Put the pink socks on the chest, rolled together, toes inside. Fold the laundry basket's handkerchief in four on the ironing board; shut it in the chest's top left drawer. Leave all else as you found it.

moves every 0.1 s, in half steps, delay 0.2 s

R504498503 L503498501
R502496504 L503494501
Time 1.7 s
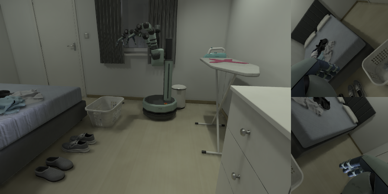C518 R415509839501600500400501505081t513490603i518589604m503590605r489590602e503478868 L461504730500600500600500496081t513510603i518411604m503411605r489410602e519467777

R501486502e497490499 L502486504e497488499
R503474501e497476499 L502474504e496474502
R504462503e497464499 L504462503e496462502
R504454503e496460497 L504452503e501458497
R501444502e497460495 L501444502e502456492
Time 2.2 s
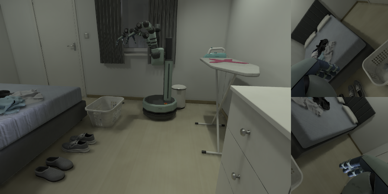C518 R415505839501600500400501505081t513490603i518589604m503590605r489590602e503476867 L461500730500600500600500496081t513510603i518411604m503411605r489410602e520464776

R503446501e497462495 L501446502e502458492
R503454501e496460497 L503452501e500458496
R504458503e497458499 L503456501e497458499
R502458504e498458501 L504458503e496458500
R502456504e497458499 L502456504e498458501
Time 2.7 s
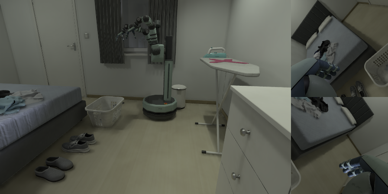C518 R415491839501600500400501505081t513490603i518589604m503590605r489590602e503462867 L461485730500600500600500496081t513510603i518411604m503411605r489410602e520450775

R504458503e497460499 L502456504e497458499
R503458501e497460499 L503458501e497460499
R503456501e497460499 L503456501e499460498
R504458503e497460499 L502458504e497458499
R504458503e497460499 L502456504e497458499
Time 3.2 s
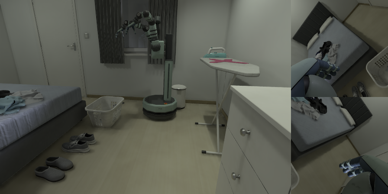C518 R415479839501600500400501505081t513490603i518589604m503590605r489590602e503451867 L461474730500600500600500496081t513510603i518411604m503411605r489410602e520439775

R502458504e497460499 L504456503e497458499
R502458504e497460499 L504458503e497458499
R504464503e498460501 L503464501e495460503
R503474501e499462503 L501474502e492464506
R503486501e499480503 L502486504e493480504
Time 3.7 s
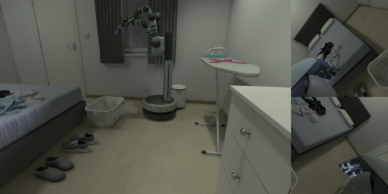C518 R415469839501600500400501505081t513490603i518589604m503590605r489590602e503441867 L461464730500600500600500496081t513510603i518411604m503411605r489410602e520429776

R502496504
hold
L503498501
hold
hold
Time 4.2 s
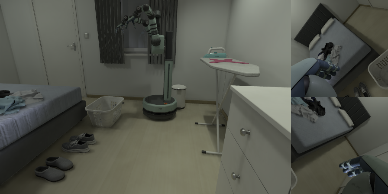C518 R415467839501600500400501505081t513490603i518589604m503590605r489590602e503436868 L460462730500600500600500496081t513510603i518411604m503411605r489410602e519425777

L502498504
L496502505
L487508505502502499500
L476514506e494502489
L468522508504502500500e494502489
L462528513506504499500e488504486
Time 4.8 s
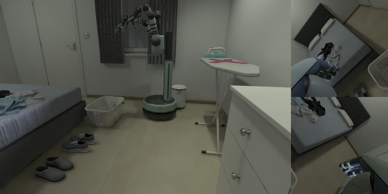C518 R415467839501600500400501505081t513490603i518589604m503590605r489590602e503436868 L458463731501600500600500495081t513510603i518411604m503411605r489410602e518425776

L453536518508506498500e483506484
L445542525508504498500e480508484
L442548531508504498500e478508484
L441554538509506495500e476510481
L440558545509506495500e475512479
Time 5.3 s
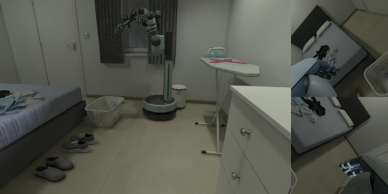C518 R415467839501600500400501505081t513490603i518589604m503590605r489590602e503436868 L445473735503600507600498491081t513510603i518411604m503411605r489410602e514427772

L441564554511506494500e473512478
L443568562511506494500e472514477
R504498503 L447570567512504493500e473516476
L453572570512498493500e476518472
L462574573513492491500e479518468
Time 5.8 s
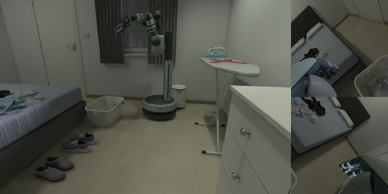C518 R415467839501600500400501505081t513490603i518589604m503590605r489590602e503436868 L430489747509598515599494486081t513510603i518411604m503411605r489410602e509429768

L473574573512488489500e479520466
L485572574510488490500e481520465
L496564573506488490500e483522464
L506554571501490488500e484522466
L518544568497494490500e485522467
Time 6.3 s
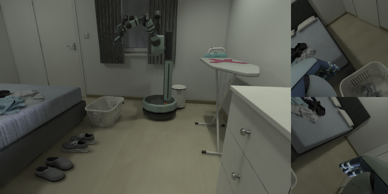C518 R415467839501600500400501505081t513490603i518589604m503590605r489590602e503436868 L421511768517594529598485492081t513510603i518411604m503411605r489410602e503435757

L526532561495496491500e488522468
L533522553492496493500e490522469
L535512545488496495500e491522471
L537502535486498496500e492522472
L537494523486500499500e495522473
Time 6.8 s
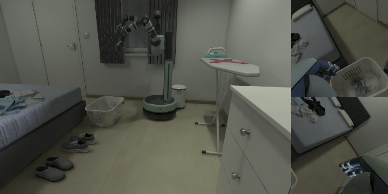C518 R415467839501600500400501505081t513490603i518589604m503590605r489590602e503436868 L426521784524594526597476498081t513510603i518411604m503411605r489410602e501440749

L536488513485502501500e496520475
L535484506485500501500e498518479
L531480499486500503500e499516480
L527478495487500505500e500514482
L523478492487500505500e499512485
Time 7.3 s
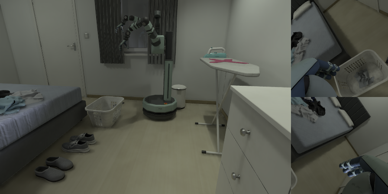C518 R415467839501600500400501505081t513490603i518589604m503590605r489590602e503436867 L435519788524596513597476501081t513510603i518411604m503411605r489410602e501446742

L519480490488500507500e498512488
L518482491489500506500e501510488
L514484492493500504500e500508491
L511488494495500503500e499506494
L507492496e499502498
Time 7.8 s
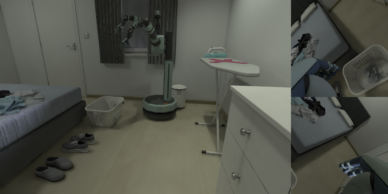C518 R415467839501600500400501505081t513490603i518589604m503590605r489590602e503436868 L440514785518598503598482503081t513510603i518411604m503411605r489410602e501448738

Le498502501
hold
hold
hold
L504498503498500501500
hold
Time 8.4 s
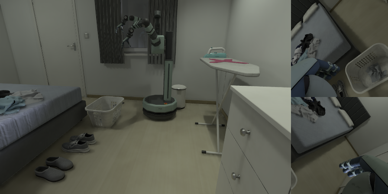C518 R415467839501600500400501505081t513490603i518589604m503590605r489590602e503436868 L441513784518598501598482503081t513510603i518411604m503411605r489410602e502449737

B501502502
L501498502 B502507507
B503513513
B504519519
B506525525
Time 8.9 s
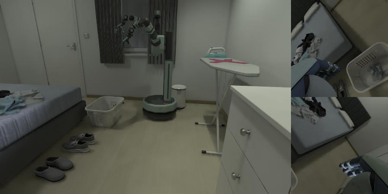C518 R414467834501600500400501503081t513490603i518589604m503590605r489590602e502436864 L441513780517599500598483505081t513510603i518411604m503411605r489410602e503449734

L503500496 B508531530
B509536535
B509541540
B510545544
B511549549
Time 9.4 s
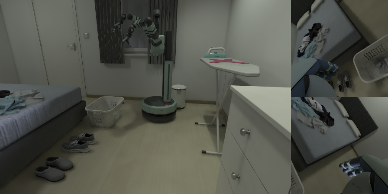C518 R411467804501600500400501492081t513490603i518589604m503590605r489590602e496436846 L443513753517598502597483516081t513510603i518411604m503411605r489410602e508449717

B511553553
B512557556
B512559558
B513562561
B513564563
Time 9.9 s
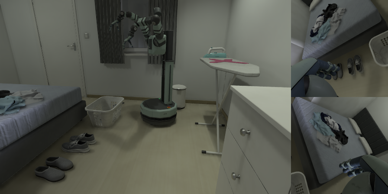C518 R413467748501600501404501473081t513490603i518589604m503590605r489590602e489436808 L455513705516598506592483534081t513510603i518411604m503411605r489410602e526449683

B514565564
B513566565
B513567566
B513566565
B514565564
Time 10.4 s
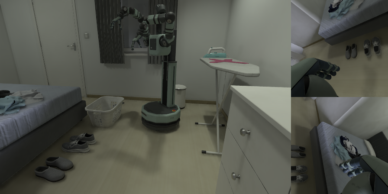C518 R434467675501600501414501449081t513490603i518589604m503590605r489590602e493436748 L486513644514598510580483557081t513510603i518411604m503411605r489410602e563449639

B513563562
B513561560
B512559559
B512556555
B511552552
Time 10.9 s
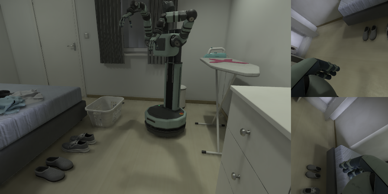C518 R468467618500600501428501430081t513490603i518589604m503590605r489590602e508436702 L526513600511598513565483574081t513510603i518411604m503411605r489410602e602448612

B511549548
B510544544
B509539539
B508535534
B507530529
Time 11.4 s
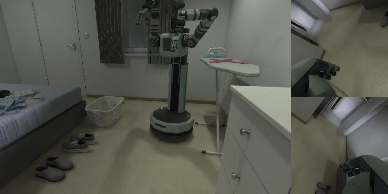C518 R502467580500600501442501419081t513490603i518589604m503590605r489590602e526436671 L562513573509598515551483584081t513510603i518411604m503411605r489410602e634448599

B506523523
B504517518
B503512512
B502506506
B501502503
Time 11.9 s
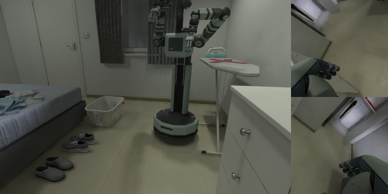C518 R520467565500600501449501414081t513490603i518589604m503590605r489590602e536436657 L580513563508598515544483588081t513510603i518411604m503411605r489410602e650448594

B500500505
B500500511
B500500517
B500500523
B500500528
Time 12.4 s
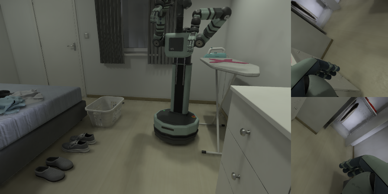C518 R524467563500600501451501413081t513490603i518589604m503590605r489590602e538436655 L584513562507598516541483590081t513510603i518411604m503411605r489410602e653449596

B500500533
B500500539
B500500544
B500500548
B500500553
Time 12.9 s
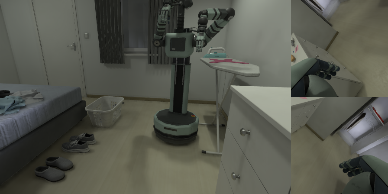C518 R541467555500600501463501407081t513490603i518589604m503590605r489590602e542436648 L601513563505599516528483594081t513510603i518411604m503411605r489410602e665449605

B500500557
B500500561
B500500565
B500500569
B500500572
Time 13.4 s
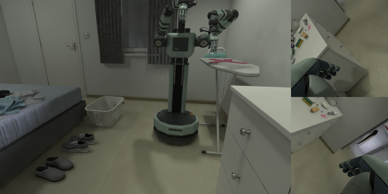C518 R571467548500600501485501401081t513490603i518589604m503590605r489590602e552436639 L628513568501598517507483598081t513510603i518411604m503411605r489410602e681449624

B500500575
B500500578
B500500579
B500500582
B500500584
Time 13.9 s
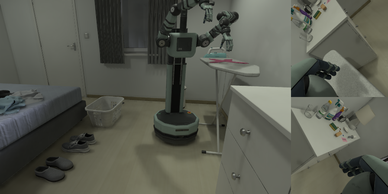C518 R611467548499600501513501401081t513490603i518589604m503590605r489590602e567436630 L660513584496598517479483596081t513510603i518411604m503411605r489410602e695449652

B500500585
B500500585
B500500586
B500500586
B500500586
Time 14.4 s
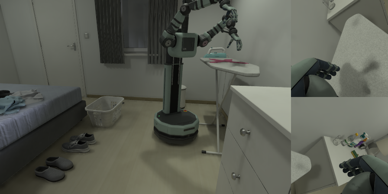C518 R654467562499600501544501410081t513490603i518589604m503590605r489590602e586436626 L689513612491598515449483585081t513510603i518411604m503411605r489410602e700449687

B500500585
B500500584
B500500583
B500500581
B500500579
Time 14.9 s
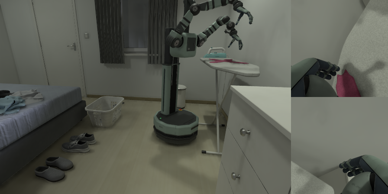C518 R690467589499600500570501429081t513490603i518589604m503590605r489590602e605436628 L707513647487598511425483564081t513510603i518411604m503411605r489410602e694449723

B500500576
B500500574
B500500571
B500500568
B500500564
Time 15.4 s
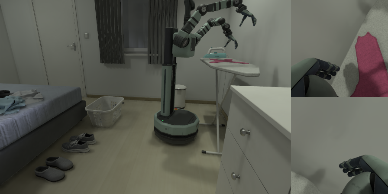C518 R711467618499600500586501449081t513490603i518589604m503590605r489590602e618436633 L714513679484598508411483543081t513510603i518411604m503411605r489410602e683449746

B500500560
B500500555
B500500551
B500500547
B500500541
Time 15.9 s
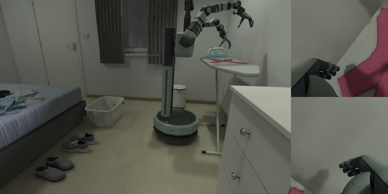C518 R724467650499600500596501472081t513490603i518589604m503590605r489590602e632436643 L712513710483599504403483520081t513510603i518411604m503411605r489410602e663448769

B500500536
B500500531
B500500526
B500500521
B500500515
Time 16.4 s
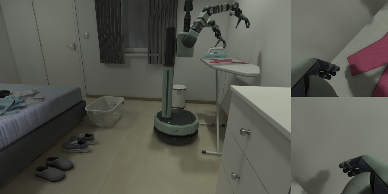C518 R728467668499600500599501485081t513490603i518589604m503590605r489590602e637436649 L707513725483599501402483507081t513510603i518411604m503411605r489410602e652448778

B500500509
hold
hold
hold
B496498500
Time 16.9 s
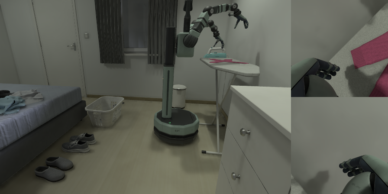C518 R728467673499600500599501488081t513490603i518589604m503590605r489590602e638436650 L706513729483599501402483504081t513510603i518411604m503411605r489410602e649448780

B485493501
B472487501
B466485500
B469486500
B481491500
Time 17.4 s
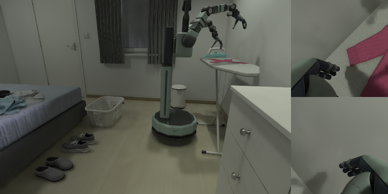C518 R718467670499600500599501488081t513490603i518589604m503590605r489590602e627436647 L696513726483599501402483504081t513510603i518411604m503411605r489410602e638448777

hold
hold
hold
hold
hold
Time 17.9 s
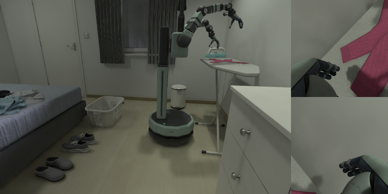C518 R714468668499600500599501488081t513490603i518589604m503590605r489590602e623437646 L692513724482598501402482504081t513510603i518411604m503411605r489410602e634449775

hold
hold
hold
hold
R495502498
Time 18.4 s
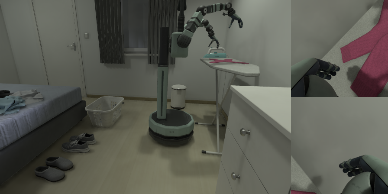C518 R713467668499600500599501488081t513490603i518589604m503590605r489590602e623436646 L691513724483599501402483504081t513510603i518411604m503411605r489410602e634449775

R478516493500506500500t500503501i500497501m500496500r500496500 L494502497501500497500t500497501i500503501m500504500r500504500
R465534489502510499500t500507501i500493501m500493500r500493500 L494508497500498496500t500493501i500507501m500507500r500507500
R451558490502516499500t500510501i500490501m500490500r500490500 L495516498500498496500t500490501i500510501m500510500r500510500
R442576488500520500500t500511500i500489500m500489500r500489500 L497522499500498496500t500489500i500511500m500511500r500511500
R434584487500522500500t500511500i500490500m500489500r500489500 L498526501499496494500t500489500i500510500m500511500r500511500
